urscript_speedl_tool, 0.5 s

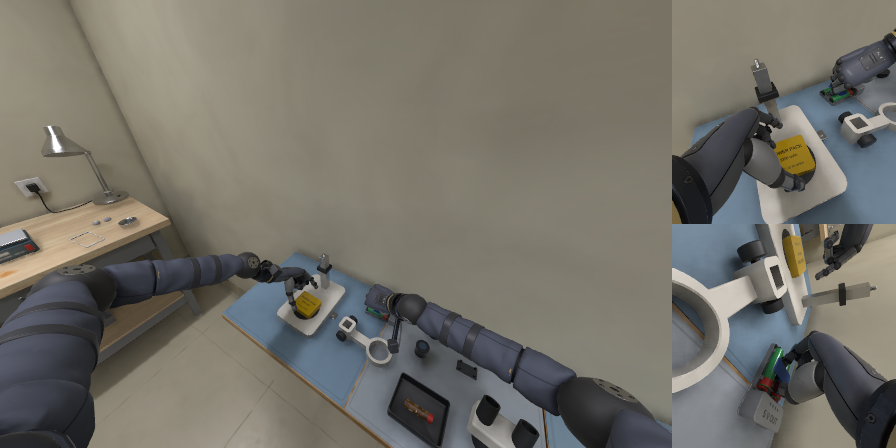R 148 653 483, 27 84 48, -87 0 49, 11, tips 16 28 124, 15 63 126, 7 45 62, -10 43 56, -22 42 51. L -101 600 484, 38 89 -25, -58 2 -82, 61, tips 15 4 124, 15 -99 125, 6 -44 74, -10 -40 66, -22 -39 59. Camera 675, 0 55 84, 100 0 0

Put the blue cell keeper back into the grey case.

speedl(in_tool([-0.022, -0.013, -0.027, 0.00, 0.00, 0.00]), a=5) # right
rq_move(193) # right
set_thumb([-0.002, -0.021, 0.001]) # right
set_index([-0.001, 0.023, 0.002]) # right
set_middle([0.000, -0.001, 0.011]) # right
set_ring([0.000, -0.005, 0.007]) # right
set_little([-0.001, -0.003, 0.007]) # right
speedl(in_tool([-0.026, -0.003, 0.049, -0.01, 0.00, 0.01]), a=5) # left
rq_move(115) # left
set_thumb([0.000, 0.010, -0.003]) # left
set_index([0.000, -0.004, -0.003]) # left
set_middle([-0.001, 0.000, 0.002]) # left
set_ring([0.000, 0.000, 0.003]) # left
set_little([0.000, 0.000, 0.000]) # left
